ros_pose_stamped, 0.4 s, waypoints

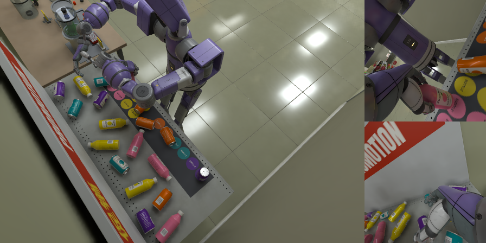R 434 -256 197, 0 87 -49, 97 -12 -22, 78, tips 15 0 124, 21 93 126, 4 93 126, -12 93 122. L 253 -135 145, -9 -25 -96, 93 -36 0, 46, tips 16 -16 125, 22 -77 125, 4 -77 125, -13 -71 122. Base. Camera 569 631 1214, -32 -29 -90, -78 63 7
right_pose: {position: {x: 0.4337, y: -0.2556, z: 0.1971}, orientation: {x: -0.681, y: -0.529, z: -0.309, w: 0.401}}
right_gripper: {position: 0.0776}
right_thumb: {thumb_x: 0.0148, thumb_y: 0.0003, thumb_z: 0.1245}
right_index: {index_x: 0.0210, index_y: 0.0928, index_z: 0.1255}
right_middle: {middle_x: 0.0041, middle_y: 0.0931, middle_z: 0.1256}
right_ring: {ring_x: -0.0124, ring_y: 0.0930, ring_z: 0.1219}
left_pose: {position: {x: 0.2530, y: -0.1354, z: 0.1449}, orientation: {x: 0.819, y: 0.559, z: -0.109, w: 0.075}}
left_gripper: {position: 0.0463}
left_thumb: {thumb_x: 0.0157, thumb_y: -0.0156, thumb_z: 0.1246}
left_index: {index_x: 0.0218, index_y: -0.0765, index_z: 0.1254}
left_middle: {middle_x: 0.0042, middle_y: -0.0774, middle_z: 0.1254}
left_ring: {ring_x: -0.0126, ring_y: -0.0706, ring_z: 0.1219}
base: {forward: 0.0000, left: 0.0000, turn_left: 0.000}

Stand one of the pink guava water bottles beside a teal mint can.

right_pose: {position: {x: 0.4336, y: -0.2553, z: 0.1974}, orientation: {x: -0.681, y: -0.529, z: -0.309, w: 0.401}}
right_thumb: {thumb_x: 0.0149, thumb_y: 0.0006, thumb_z: 0.1245}
right_index: {index_x: 0.0210, index_y: 0.0926, index_z: 0.1256}
right_middle: {middle_x: 0.0041, middle_y: 0.0925, middle_z: 0.1256}
right_ring: {ring_x: -0.0124, ring_y: 0.0931, ring_z: 0.1219}
left_pose: {position: {x: 0.2535, y: -0.1415, z: 0.1509}, orientation: {x: 0.747, y: 0.651, z: -0.096, w: 0.097}}
left_gripper: {position: 0.0317}
left_thumb: {thumb_x: 0.0178, thumb_y: -0.0450, thumb_z: 0.1175}
left_index: {index_x: 0.0209, index_y: -0.0594, index_z: 0.1216}
left_middle: {middle_x: 0.0045, middle_y: -0.0664, middle_z: 0.1224}
left_ring: {ring_x: -0.0126, ring_y: -0.0701, ring_z: 0.1219}
base: {forward: 0.0000, left: 0.0002, turn_left: 0.000}
